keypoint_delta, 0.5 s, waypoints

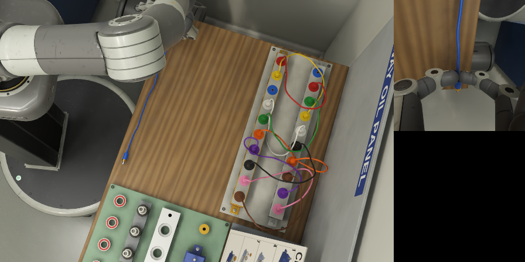R -72 1382 625, -9 99 12, -94 -12 31, 0, tips 0 -14 158, 30 114 165, 0 8 161, -30 115 165. Base. Camera 1408, 0 97 23, 100 0 0

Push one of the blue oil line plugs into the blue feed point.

R582451499516500448506503442t500502499i500495503m500495497r500495503 B500500500
